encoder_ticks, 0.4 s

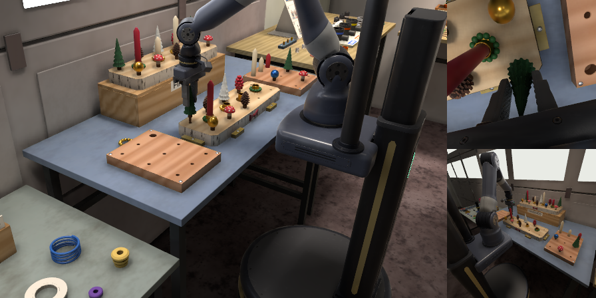R joints -28 36 91 0 53 29, 450 206 120, 0 0 -100, 2 100 0, 30. Torso joints 522. Base. Camera -281 1282 680, 42 -76 -49, -86 -50 4
1731,2458,3081,2048,2656,2375,30,522,0,0,2048

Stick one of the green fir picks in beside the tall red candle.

1731,2483,3089,2048,2622,2375,27,522,0,0,2048
